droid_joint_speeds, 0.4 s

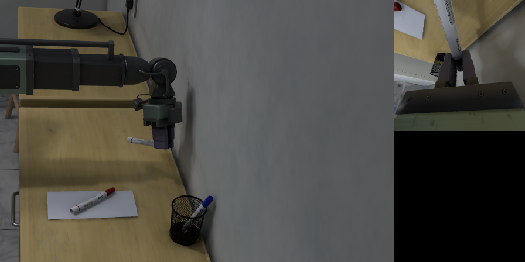R joints 0 85 85 -24 -86 51, 631 -75 863, 6 -41 -91, 78 59 -21, 14. Torso joints 560. Camera 272 -1347 1725, 28 81 -52, 96 -24 15

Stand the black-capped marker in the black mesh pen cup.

[0.17, 0.000, 0.000, -0.94, 0.20, 0.59, 1.00, -0.002]
